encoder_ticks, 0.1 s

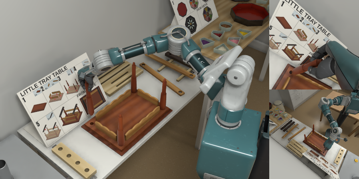R joints 108 42 -114 84 69 -63 69, 683 -231 265, 0 0 -100, 94 -35 0, 13, tips 15 32 125, 21 59 126, 4 59 125, -10 40 66, -21 39 60. Torso joints 703. Base. Camera 66 808 1308, 26 -70 -66, -94 -35 1
3272,2529,749,2999,2837,1332,2838,13,15,32,125,21,59,126,4,59,125,-10,40,66,-21,39,60,703,0,0,2048

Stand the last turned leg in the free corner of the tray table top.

3270,2529,749,2999,2835,1333,2839,0,15,41,122,20,55,125,4,55,124,-10,40,66,-21,39,60,703,0,0,2048
